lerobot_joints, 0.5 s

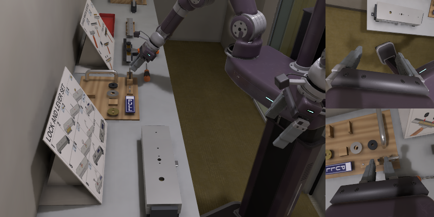R joints 73 31 77 39 76 27 63, 292 -627 110, 53 -25 -81, -42 -91 1, 26. L joints 28 1 5 130 30 45 99, 345 253 381, 22 -28 -94, -52 -84 13, 94. Torso joints 873. Base. Camera 971 681 879, -46 -69 -56, -86 50 8
{"right_j1.pos": 73.4, "right_j2.pos": 31.0, "right_j3.pos": 77.2, "right_j4.pos": 39.0, "right_j5.pos": 76.0, "right_j6.pos": 26.6, "right_j7.pos": 63.1, "right_grip.pos": 27, "left_j1.pos": 28.4, "left_j2.pos": 0.8, "left_j3.pos": 5.2, "left_j4.pos": 129.6, "left_j5.pos": 29.8, "left_j6.pos": 44.7, "left_j7.pos": 99.5, "left_grip.pos": 100, "t1.pos": 873.3, "forward.pos": 0.0, "left.pos": 0.0, "turn_left.pos": 0.0}

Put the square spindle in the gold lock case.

{"right_j1.pos": 71.7, "right_j2.pos": 38.0, "right_j3.pos": 75.6, "right_j4.pos": 34.2, "right_j5.pos": 78.4, "right_j6.pos": 25.3, "right_j7.pos": 62.4, "right_grip.pos": 27, "left_j1.pos": 28.4, "left_j2.pos": 0.8, "left_j3.pos": 5.2, "left_j4.pos": 129.6, "left_j5.pos": 29.8, "left_j6.pos": 44.7, "left_j7.pos": 99.5, "left_grip.pos": 100, "t1.pos": 873.3, "forward.pos": 0.0, "left.pos": 0.0, "turn_left.pos": 0.0}
